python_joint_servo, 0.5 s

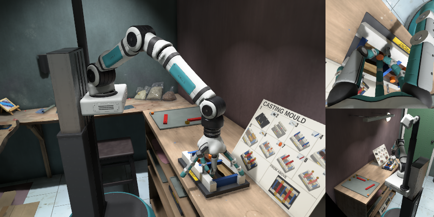R joints 46 54 75 0 51 -133, 513 -465 59, 0 0 -100, 5 100 0, 17, tips 0 -16 146, 109 -36 133, 9 14 147, -9 13 147, -105 -35 135. Torso joints 713. Base. Camera 295 -1234 584, 6 94 -33, 100 -7 -3
arm.servo_j([0.799, 0.945, 1.308, -0.001, 0.886, -2.320])
arm.gripper.move(0.017)
arm.move_thumb(0.000, -0.016, 0.146)
arm.move_index(0.109, -0.036, 0.133)
arm.move_middle(0.009, 0.014, 0.147)
arm.move_ring(-0.009, 0.013, 0.147)
arm.move_little(-0.105, -0.035, 0.135)
torso.move(0.713)
base.move(0.000, 0.000, 0.000)

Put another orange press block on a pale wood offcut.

arm.servo_j([0.799, 0.945, 1.308, -0.001, 0.885, -2.320])
arm.gripper.move(0.020)
arm.move_thumb(0.000, -0.017, 0.146)
arm.move_middle(0.011, 0.015, 0.147)
arm.move_ring(-0.010, 0.014, 0.147)
